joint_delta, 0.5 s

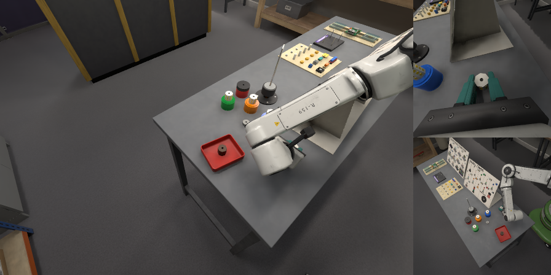R joints 66 87 -135 118 -143 101 155, 602 -282 22, 6 -80 -60, -100 -8 0, 29. Torso joints 453. Base. Head -36 54. Camera 501 152 545, 48 -34 -81, -59 -81 0

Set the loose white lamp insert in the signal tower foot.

R512546535545538514489492 B500500500 E500500
